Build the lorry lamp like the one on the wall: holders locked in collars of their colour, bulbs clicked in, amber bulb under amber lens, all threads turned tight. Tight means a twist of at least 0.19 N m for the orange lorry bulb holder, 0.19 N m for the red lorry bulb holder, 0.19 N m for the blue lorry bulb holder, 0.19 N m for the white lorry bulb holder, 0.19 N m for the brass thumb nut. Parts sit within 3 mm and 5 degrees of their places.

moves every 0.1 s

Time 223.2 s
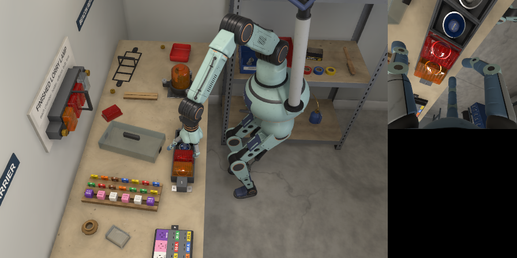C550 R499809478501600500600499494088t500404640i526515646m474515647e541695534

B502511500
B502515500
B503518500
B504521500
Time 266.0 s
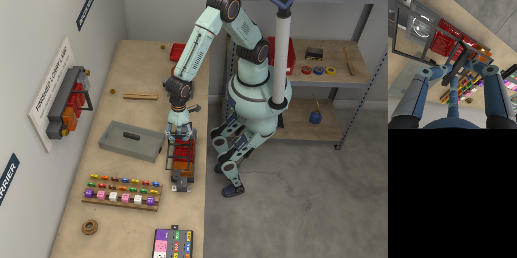C550 R486797489499599488494488401028t500492646i523517647m478518647e529680550

hold
hold
hold
hold
hold
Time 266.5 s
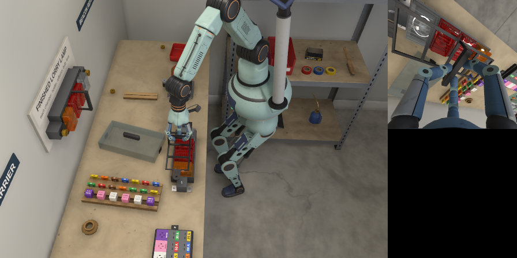C550 R486797489499599488494488401028t500492646i523517647m478518647e529680550

R509506500498500500500
R517512500497500500500
R514515500
R507515500499500500500
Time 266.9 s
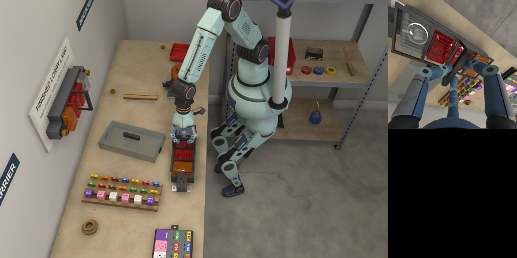C550 R491801489499599485494485401028t500492646i523517647m477518647e530680550

R502515500
R500514500
R500514500
R500511500
